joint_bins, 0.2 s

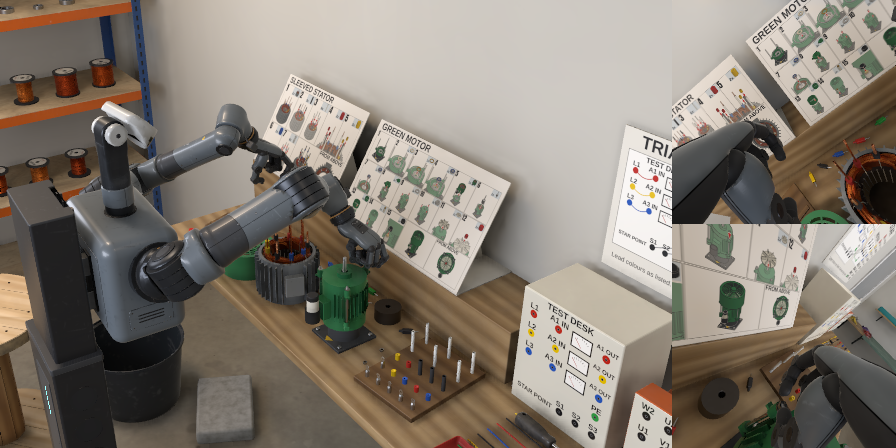R joints 115 39 -116 98 90 -81 135, 616 -108 183, -1 -1 -100, 49 -87 1, 4, tips 17 31 108, 25 61 109, 6 43 70, -13 40 63. L joints 34 62 -12 128 53 -100 52, 546 260 289, 0 0 -100, -99 -11 0, 28, tips 17 -16 108, 27 -78 109, 6 -44 75, -13 -40 66. Torso joints 610. Base. Camera -402 -1595 1292, 46 74 -48, 85 -53 0

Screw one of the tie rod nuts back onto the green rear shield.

132 155 118 159 86 171 81 11 128 128 128 128 128 128 128 128 129 128 128 129 128 128 128 128 128 128 128 76 128 128 128 128 128 128 128 128 128 128 128 128 128 128 128 128
